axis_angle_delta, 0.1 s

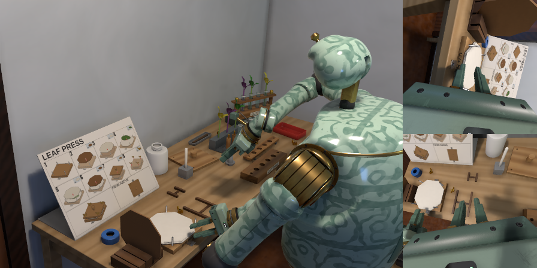R 481 -150 1019, 59 22 -77, 35 -94 0, 20. L 421 102 875, 80 41 -44, 48 1 87, 22. Base. Camera -243 1082 1759, 51 -75 -42, -82 -57 4

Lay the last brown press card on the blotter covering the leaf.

left position: -1.1 0.0 0.3; rotation: 0.40 -0.79 0.47 0.3
base: 0.0 0.0 0.0
